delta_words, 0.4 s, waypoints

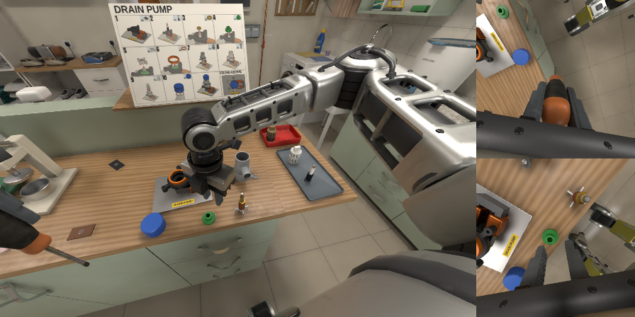R -65 361 229, -1 100 0, 88 1 -48, 29. L -270 185 74, 2 100 -2, -38 -1 -93, 29. Base. Head -20 44. Camera 472, 0 69 72, 100 0 0

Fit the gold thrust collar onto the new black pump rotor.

R right 73 up 1 away 22 tipaway 0 open 1 L right 1 tipaway 0 close 29 B500500500 E501500
